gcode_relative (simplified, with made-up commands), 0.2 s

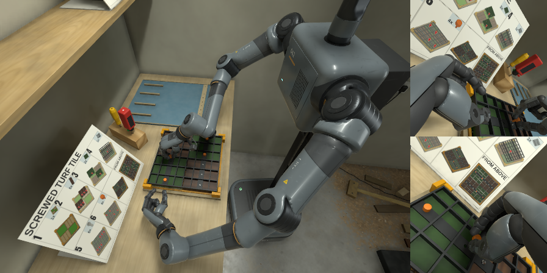R 580 28 950, 6 1 -100, 100 0 6, 4, tips 16 35 123, 24 56 124, 6 56 125, -14 43 56. L 611 214 969, -17 -97 -15, -97 14 19, 11, tips 17 -27 123, 25 -65 125, 6 -44 75, -13 -40 67. Base. Camera 448 561 1726, -3 -63 -77, -100 5 0

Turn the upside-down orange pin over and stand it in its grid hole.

T1 G91 G1 X0.2 Y-0.1 Z-13.5 A-0.6 B-0.5 C0.5 S0.0
T1 M100 (middle) 0.0 -1.2 -0.1
